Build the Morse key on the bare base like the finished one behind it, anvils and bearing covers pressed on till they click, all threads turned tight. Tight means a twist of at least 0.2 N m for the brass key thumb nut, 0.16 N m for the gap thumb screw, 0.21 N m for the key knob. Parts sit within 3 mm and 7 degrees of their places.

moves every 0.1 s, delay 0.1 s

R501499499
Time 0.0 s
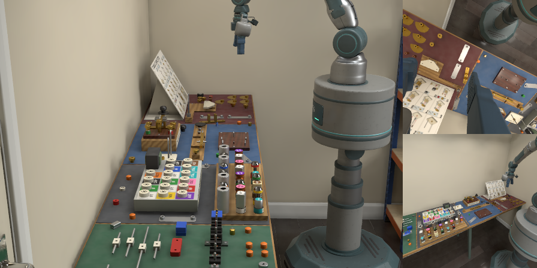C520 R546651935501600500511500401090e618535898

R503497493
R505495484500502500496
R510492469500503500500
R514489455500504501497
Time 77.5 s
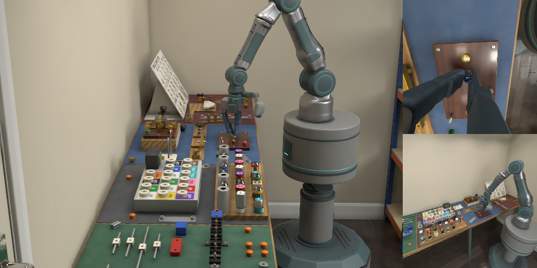C520 R536725861500600500593500462012e588582881

hold
hold
R500499501499500499510
R500499501499500499507
R501499501500500500500
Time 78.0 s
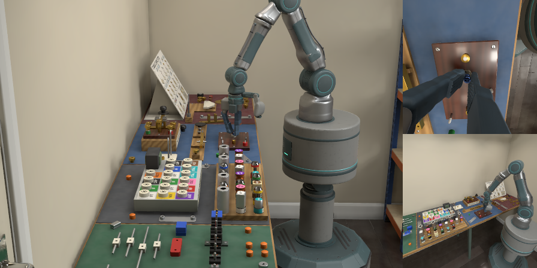C520 R536725861501600499593499462018e587583881

hold
hold
R501498500
R502496500
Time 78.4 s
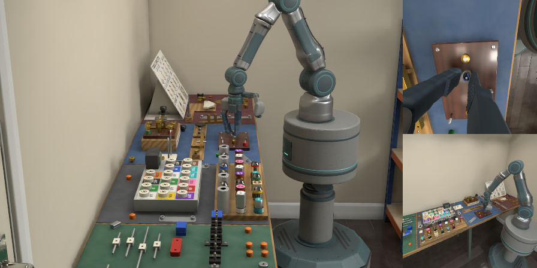C520 R536725861500600500593500462019e587583881

R502488500
R500481505500499500504
R496478520500496500500
R491480536500492500511
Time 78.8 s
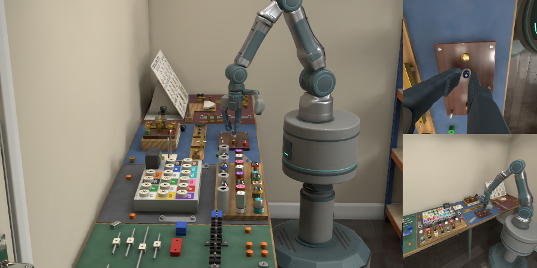C520 R536720862500600500593500463022e592580884

R487485549500488500500
R485489557500485500506
R483490561501485500500
R484490562501485500506
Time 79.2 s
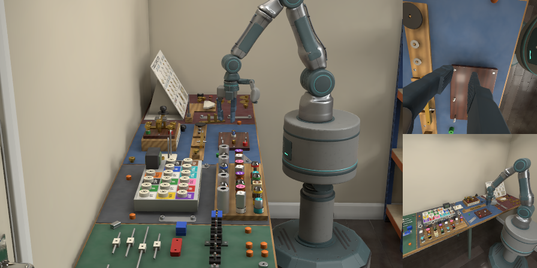C520 R530714883501600499598499481036e593579894

R484490562501485501500
R484490561502485501506
R484490560502485500500
R485493558502485500503
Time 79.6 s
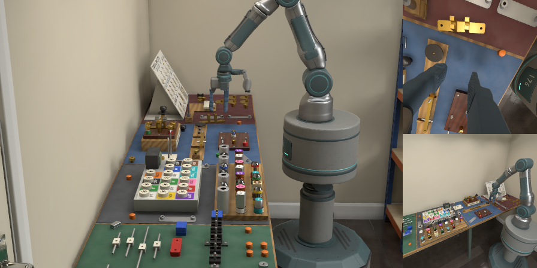C520 R524711906500600499600500500048e592579901

R487501550501487500500
R490509538501491500500
R494514521502495500500
R498514507
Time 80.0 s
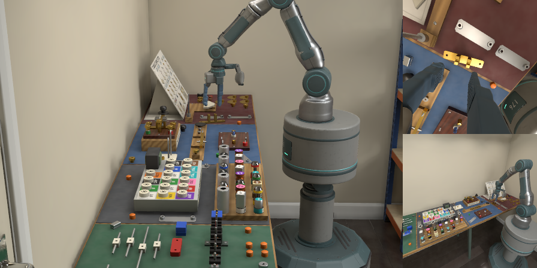C520 R519712928501600499598499519051e585583910

R501508500
hold
R501499499500500501500
R500499499
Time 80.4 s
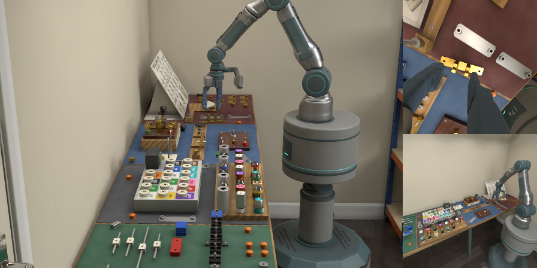C520 R519715929501600500598499520051e584584910

hold
hold
hold
R501499498
hold
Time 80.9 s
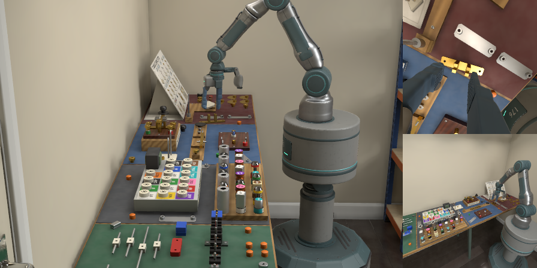C520 R518715928500600500598500520051e584584910

hold
R502498499
hold
hold
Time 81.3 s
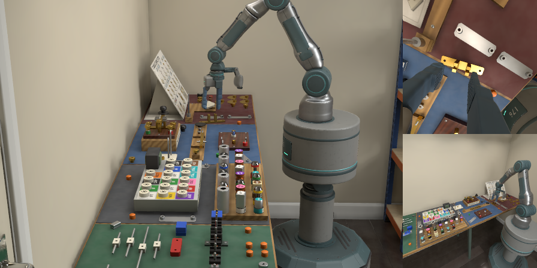C520 R519715928500600500598500520051e584583910

R501504500
R502512501
R502520502
R502523501
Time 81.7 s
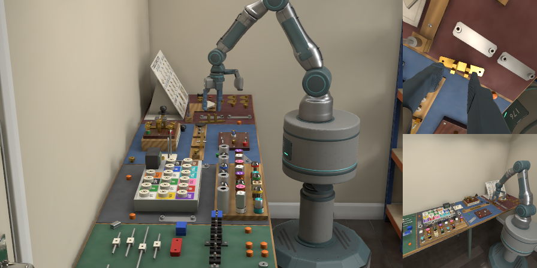C520 R519719928500600500598500520051e583584910

R501521500
R501518499501500501495
R500511499
R499504499500500500500
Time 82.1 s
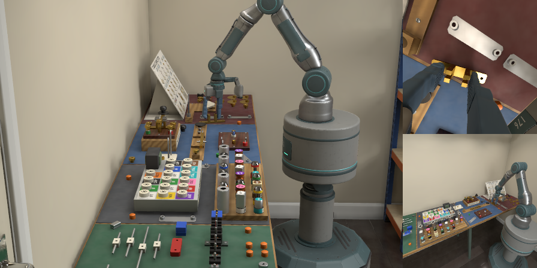C520 R519728929500600500598500520048e576588912

hold
hold
R500499499500500500488
hold
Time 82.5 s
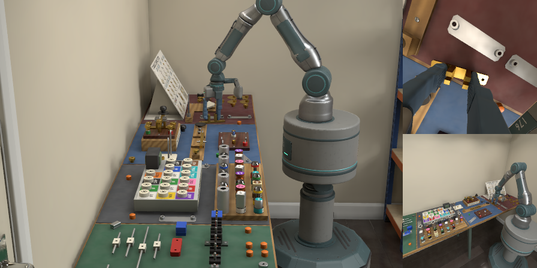C520 R518728929500600500598500520042e576589912

hold
hold
R501490499
R502479496500500501490
R506469484500501501500
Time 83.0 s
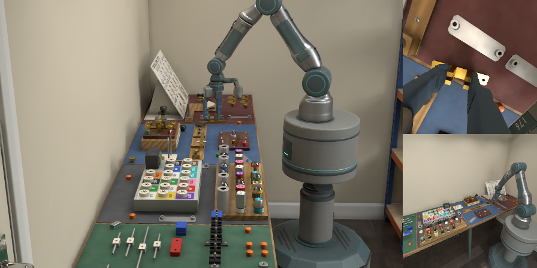C520 R518727929501600500598499520041e576588912

R511466468500503500500
R514473453500505500500
R516484444500505500500
R518490440499505500500
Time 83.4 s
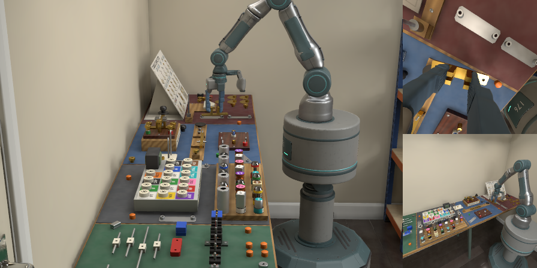C520 R522715914500600501599500515041e589581902

R518491440499505500500
R518491440499505500500
R518491439499505500500
R518491439499506500500
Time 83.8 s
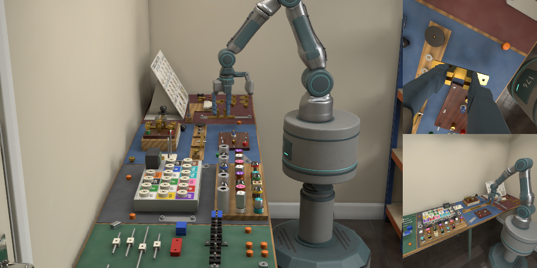C520 R529712889500600501600500507041e596578893

R519491440498506500500
R518492440498505500500
R517495443498505500500
R514508454499504499500
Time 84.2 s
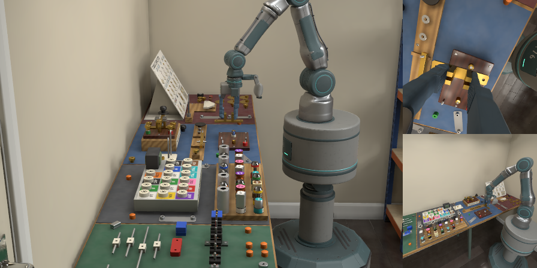C520 R535709866499600501600501500041e600577887

R510521468499503499500
R504524483
R502518495
R501509501
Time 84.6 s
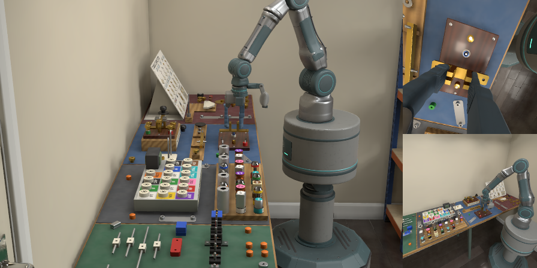C520 R539716852500600501600500496041e596579880

hold
hold
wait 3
R500498502
hold
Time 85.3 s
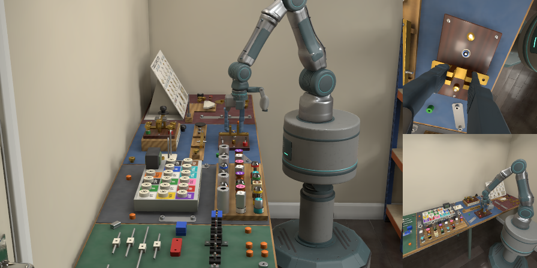C520 R539718852500600500600500496041e594580879

hold
R501498501500500501500
hold
hold
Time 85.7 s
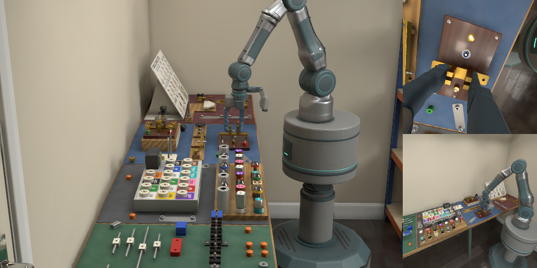C520 R539718852500600500600500496041e594580879

R501500500
R501503500
R501505500
R500504501499500501500
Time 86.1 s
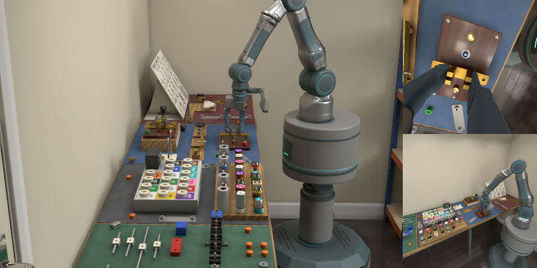C520 R539720852500600500600500496041e593581879

R500503501
R501504501
R501504500
R501505500
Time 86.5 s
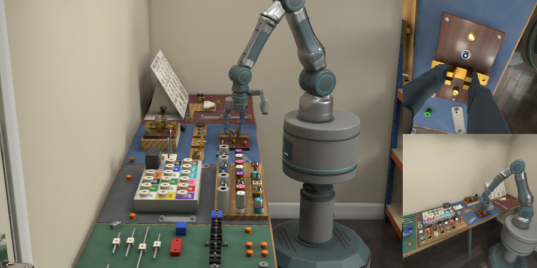C520 R539723852499600500600501496041e591582878

R501504500
R501503500
hold
hold
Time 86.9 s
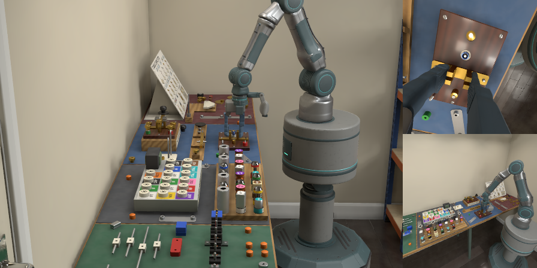C520 R539724852499600500600501496041e590582877

R501499500500500500510
R501499500500500500506
hold
R501499501
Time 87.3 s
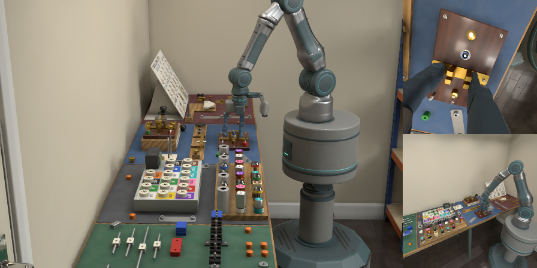C520 R539724852500600500600500496048e590582877

hold
R502499501
R503496501
R502486501
R502474502
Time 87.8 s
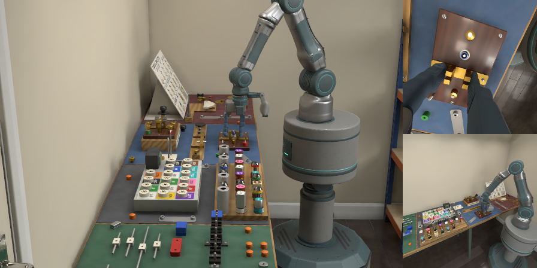C520 R540723852500600500600500496048e592581878

R502459507500501500500
R503449515500504500500
R505452533500508500500
R508463549500511500497
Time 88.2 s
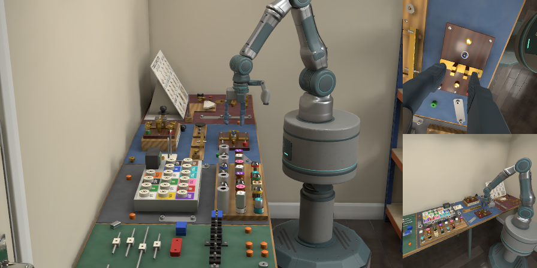C520 R540706856499600500600501492048e606575887

R509478561500513500500
R510489566501515500496
R510495567501515499500
R511495568501515499500
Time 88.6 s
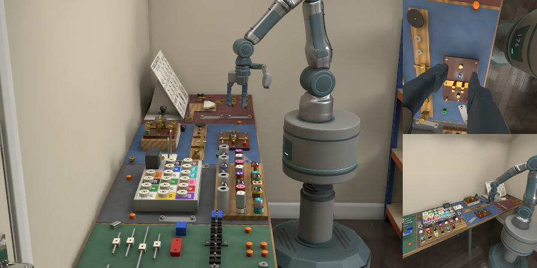C520 R544698881499600499596501473044e619573896

R511495568502515500500
R511495568502516500497
R511495567502516500500
R511495568502515499500
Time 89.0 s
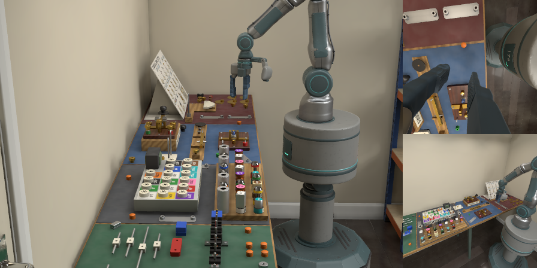C520 R549696909499600498588500452041e624572899

R511495568502515499500
R511495567502515499497
R511494567502515500500
R511494567502515500500
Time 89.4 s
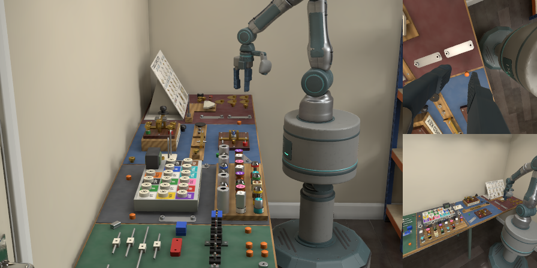C520 R553694933499600499577500436038e622572901

R511495568502516500500
R511496567502516499500
R511501567501515499500
R510510563501514499497
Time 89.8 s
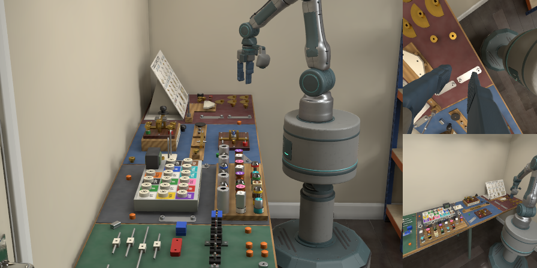C520 R558692964499600499559500419038e615574912

R508530550502511500500
R506547534502508500500
R504554517
R502550506
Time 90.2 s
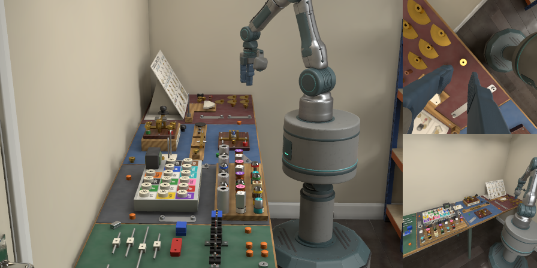C520 R560703982499600499547500412035e608578924

R501537500
R501523499
R501510499
hold
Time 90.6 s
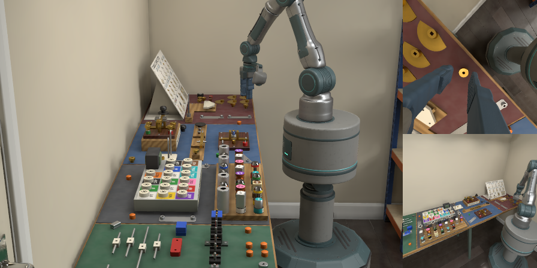C520 R561719983499600500546500411035e601583933

hold
hold
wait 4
R501506499500501500497
R502513499
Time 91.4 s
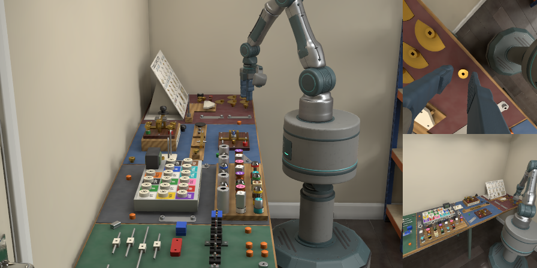C520 R561720983499600500546501411035e600584934

R502518499
R501519499
R501517499500500500500
R501512499
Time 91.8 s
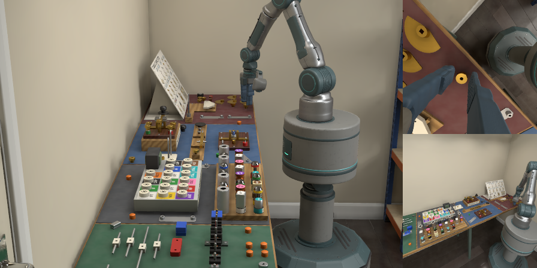C520 R561729983500600500546500411032e596587939

R500506501
R500501502500500500497
hold
R500498500
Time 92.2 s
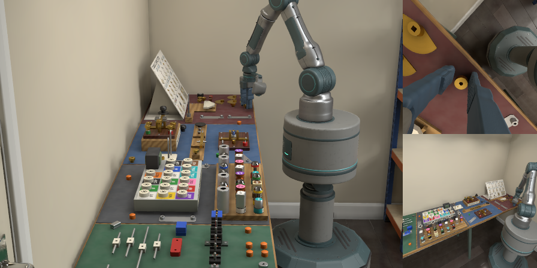C520 R561731984500600500546500411029e595588940

hold
R500499499500500500489
R501499499
hold
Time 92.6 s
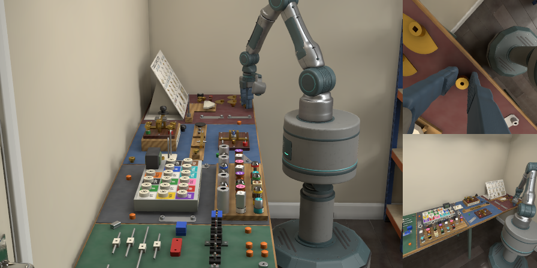C520 R561731984500600500546500411024e595588940

hold
R501499499500500500492
hold
hold
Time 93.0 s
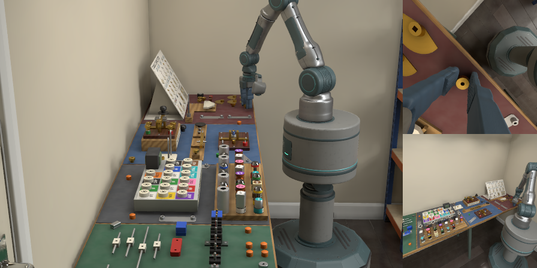C520 R561731984500600500546500411023e595588940

R501489500
R501477499
R501459499
R501447498
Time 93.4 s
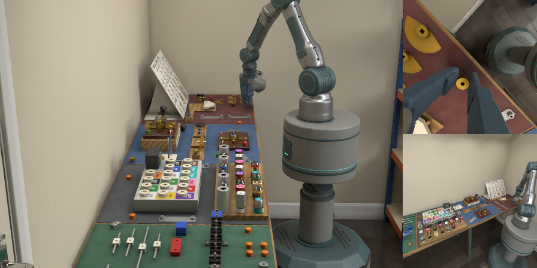C520 R561722984500600500546500411023e599584935

R501438496
R501438491
R499447475500501500500
R498460457500502500500
